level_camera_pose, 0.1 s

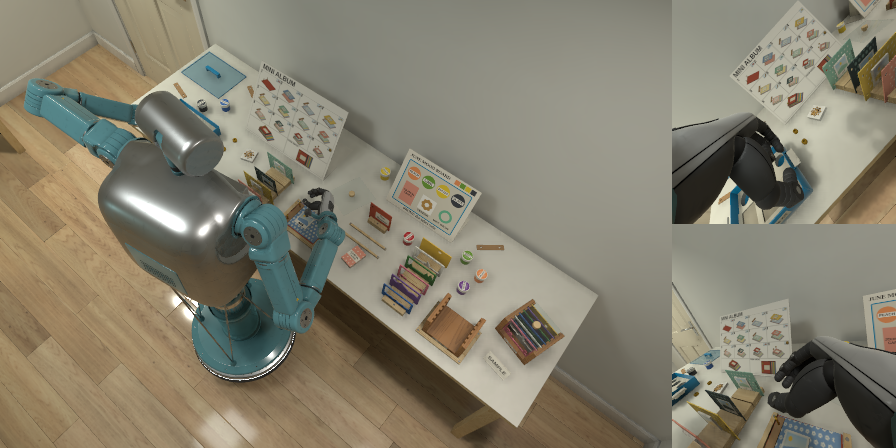R -79 1456 916, -68 53 51, 59 -2 81, 17, tips 15 31 124, 21 63 125, 4 63 125. L -546 1465 1170, 0 100 0, -74 0 -68, 16, tips 17 -25 107, 17 -69 108, 6 -44 74. Base. Camera 2438, 1 87 49, 100 -1 0
R480864479432553551559498581017t500500500i500500500m500500500 L364866543500600500426500432016t500500500i500500500m500500500 B500500500

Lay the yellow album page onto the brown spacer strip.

R469864483433551554562497579017i500500499 Li500501500
